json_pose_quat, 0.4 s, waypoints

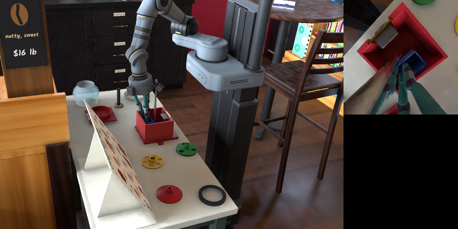R 393 67 76, -14 0 -99, 0 100 0, 15. Camera 845 1410 920, -34 -79 -50, -93 36 6
{"arm": {"position": [0.393, 0.067, 0.076], "rotation": [0.071, 0.001, -0.997, -0.002], "gripper": 0.015}}

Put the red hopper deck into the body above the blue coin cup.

{"arm": {"position": [0.396, 0.065, 0.110], "rotation": [0.071, 0.003, -0.997, -0.003]}}
